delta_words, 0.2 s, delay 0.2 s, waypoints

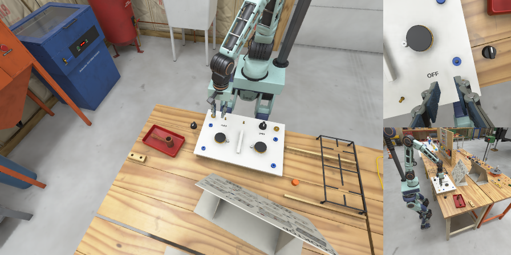R 86 715 569, 1 100 1, -95 1 30, 30. Base. Camera 1717, -5 82 56, 100 6 0

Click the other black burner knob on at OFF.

R left 95 down 3 away 14 tipleft 1 B500500500
